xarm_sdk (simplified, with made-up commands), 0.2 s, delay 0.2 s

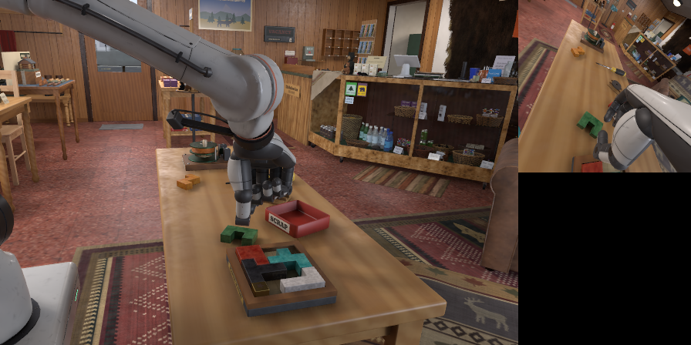R 509 11 54, -1 -2 -100, 51 86 -2, 10, tips 25 44 154, 25 90 156, 9 61 105, -14 57 93, -31 55 85. Base. Camera 307 -614 361, 32 90 -31, 95 -32 3
arm.set_servo_cartesian([509.4, 11.3, 54.1, -179.0, 0.3, 149.5])
arm.set_gripper_position(65)
arm.move_thumb(24.6, 43.9, 154.4)
arm.move_index(24.8, 89.8, 156.5)
arm.move_middle(8.7, 61.5, 105.2)
arm.move_ring(-14.1, 56.6, 93.5)
arm.move_little(-30.7, 54.9, 84.8)
base.move(0.0, 0.0, 0.0)

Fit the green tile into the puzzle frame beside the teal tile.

arm.set_servo_cartesian([504.9, 40.0, 28.2, -180.0, 0.4, 145.8])
arm.set_gripper_position(62)
arm.move_thumb(24.6, 44.0, 154.4)
arm.move_index(24.7, 89.3, 156.2)
arm.move_middle(8.6, 62.2, 105.0)
arm.move_ring(-14.2, 56.6, 92.8)
arm.move_little(-30.3, 55.0, 85.0)
base.move(0.0, -0.1, 0.0)
